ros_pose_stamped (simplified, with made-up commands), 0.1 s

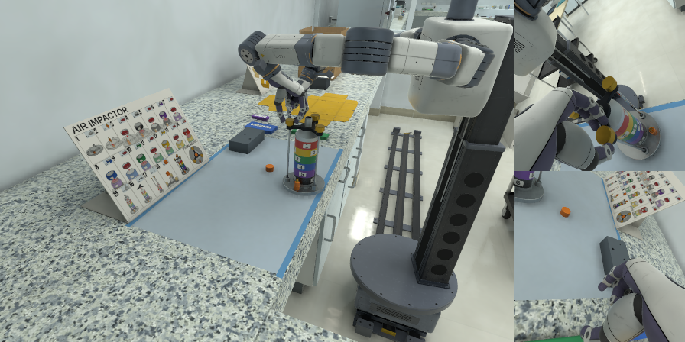R 540 -109 113, 0 0 -100, 66 75 0, 37, tips 15 11 125, 15 82 125, 6 44 74, -10 40 66, -21 39 60. L 513 280 235, 0 0 -100, 98 19 0, 25, tips 16 -27 124, 24 -67 125, 6 -67 125, -10 -43 56, -22 -41 51. Base. Camera 390 1183 567, 21 -84 -49, -97 -24 0
right_pose: {position: {x: 0.5401, y: -0.1095, z: 0.1134}, orientation: {x: -0.351, y: -0.936, z: -0.002, w: 0.000}}
right_gripper: {position: 0.0369}
right_thumb: {thumb_x: 0.0146, thumb_y: 0.0112, thumb_z: 0.1246}
right_index: {index_x: 0.0146, index_y: 0.0823, index_z: 0.1253}
right_middle: {middle_x: 0.0062, middle_y: 0.0437, middle_z: 0.0742}
right_ring: {ring_x: -0.0100, ring_y: 0.0403, ring_z: 0.0659}
right_little: {little_x: -0.0211, little_y: 0.0394, little_z: 0.0598}
left_pose: {position: {x: 0.5131, y: 0.2802, z: 0.2350}, orientation: {x: -0.637, y: -0.771, z: 0.002, w: 0.001}}
left_gripper: {position: 0.0254}
left_thumb: {thumb_x: 0.0157, thumb_y: -0.0266, thumb_z: 0.1244}
left_index: {index_x: 0.0241, index_y: -0.0670, index_z: 0.1253}
left_middle: {middle_x: 0.0062, middle_y: -0.0670, middle_z: 0.1250}
left_ring: {ring_x: -0.0100, ring_y: -0.0429, ring_z: 0.0559}
left_little: {little_x: -0.0217, little_y: -0.0414, little_z: 0.0510}
base: {forward: 0.0000, left: 0.0000, turn_left: 0.000}

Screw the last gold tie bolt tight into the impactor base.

right_pose: {position: {x: 0.5397, y: -0.1094, z: 0.1136}, orientation: {x: -0.351, y: -0.936, z: -0.002, w: 0.000}}
right_gripper: {position: 0.0367}
right_thumb: {thumb_x: 0.0146, thumb_y: 0.0113, thumb_z: 0.1246}
right_index: {index_x: 0.0147, index_y: 0.0823, index_z: 0.1253}
right_middle: {middle_x: 0.0062, middle_y: 0.0437, middle_z: 0.0743}
right_ring: {ring_x: -0.0100, ring_y: 0.0402, ring_z: 0.0654}
right_little: {little_x: -0.0217, little_y: 0.0395, little_z: 0.0594}
left_pose: {position: {x: 0.5132, y: 0.2802, z: 0.2380}, orientation: {x: -0.512, y: -0.859, z: 0.002, w: 0.000}}
left_gripper: {position: 0.0314}
left_thumb: {thumb_x: 0.0156, thumb_y: -0.0234, thumb_z: 0.1246}
left_index: {index_x: 0.0241, index_y: -0.0693, index_z: 0.1252}
left_middle: {middle_x: 0.0062, middle_y: -0.0690, middle_z: 0.1249}
left_ring: {ring_x: -0.0101, ring_y: -0.0432, ring_z: 0.0558}
left_little: {little_x: -0.0213, little_y: -0.0414, little_z: 0.0509}
base: {forward: 0.0000, left: 0.0001, turn_left: 0.000}
